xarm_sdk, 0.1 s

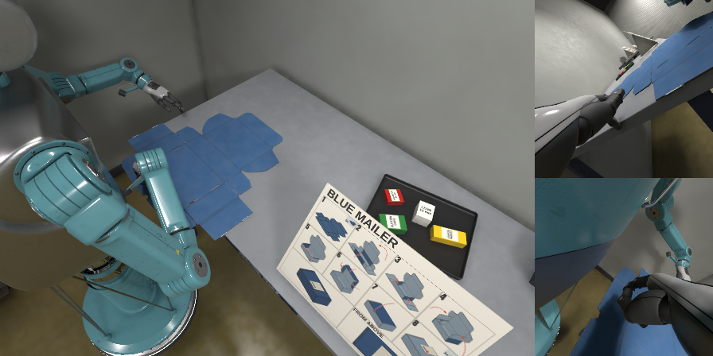R 235 -5 829, 0 0 -100, 10 99 0, 0, tips 33 78 95, 29 110 121, 5 41 64. L 497 323 772, 15 -33 -93, -38 85 -36, 1, tips 58 -100 78, 27 -139 102, 3 -94 131. Base. Camera 97 -679 1622, 43 45 -79, 74 -68 1
right.set_servo_cartesian([234.8, -4.8, 828.6, -179.8, 0.1, 174.2])
right.set_gripper_position(0)
right.move_thumb(32.9, 78.0, 94.7)
right.move_index(28.5, 110.0, 121.1)
right.move_middle(5.3, 40.5, 64.0)
left.set_servo_cartesian([497.0, 322.5, 771.5, -158.8, 0.0, -155.7])
left.set_gripper_position(11)
left.move_thumb(57.7, -100.3, 77.8)
left.move_index(26.8, -138.7, 102.4)
left.move_middle(3.4, -94.4, 130.9)
base.move(0.0, 0.0, 0.0)

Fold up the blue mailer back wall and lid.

right.set_servo_cartesian([235.5, -7.1, 828.4, -180.0, 0.0, 174.2])
right.move_thumb(32.8, 78.1, 95.0)
right.move_index(28.4, 109.5, 121.4)
right.move_middle(5.2, 39.7, 64.1)
left.set_servo_cartesian([500.1, 307.7, 773.6, -158.1, -0.1, -156.6])
left.set_gripper_position(279)
left.move_thumb(55.8, -104.3, 73.7)
left.move_index(26.8, -143.0, 97.1)
left.move_middle(5.0, -161.0, 92.1)
base.move(-0.1, 0.3, 0.0)
